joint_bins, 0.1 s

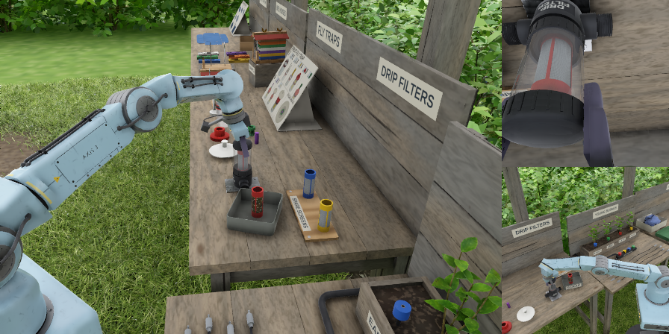R joints -10 69 -21 34 -12 82 15, 806 27 134, 16 -14 -98, 62 78 -1, 56. Torso joints 577. Camera -60 -641 669, 71 51 -49, 59 -81 1

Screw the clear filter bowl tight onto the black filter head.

128 123 134 137 129 118 112 245 128
